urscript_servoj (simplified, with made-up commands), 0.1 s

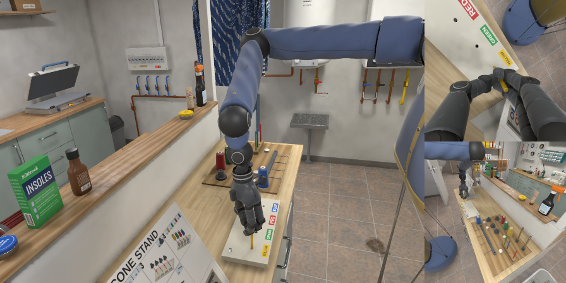R joints 92 15 -114 113 -67 -3 46, 571 49 970, -8 1 -100, -76 64 7, 0, tips 0 -5 175, 15 4 177, -15 5 177. Torso joints 886. Base. Camera 376 784 1600, 35 -85 -39, -94 -35 -7
servoj([1.6012, 0.2569, -1.9819, 1.9639, -1.1712, -0.0471, 0.8011])
rq_move(255)
set_thumb([0.000, -0.005, 0.175])
set_index([0.015, 0.004, 0.177])
set_middle([-0.015, 0.005, 0.177])
set_torso([0.886])
set_base([0.000, 0.000, 0.0000])

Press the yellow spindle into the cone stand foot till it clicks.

servoj([1.6201, 0.2575, -1.9799, 1.9766, -1.1712, -0.0336, 0.8126])
rq_move(254)
set_thumb([0.000, 0.003, 0.171])
set_index([0.015, -0.002, 0.174])
set_middle([-0.015, -0.001, 0.174])
set_torso([0.884])
set_base([0.000, 0.000, 0.0001])
